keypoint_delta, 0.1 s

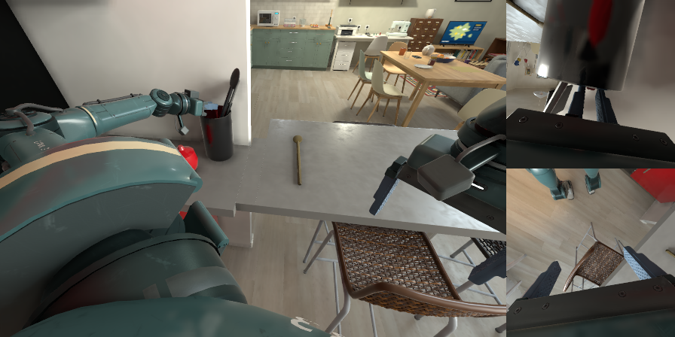R 223 239 150, 0 100 0, -60 0 80, 110. L -152 304 726, 57 35 75, -80 0 61, 19. Camera 1412, 0 64 77, 100 0 0

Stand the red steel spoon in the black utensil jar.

R500500500 L499500500496501503505501496
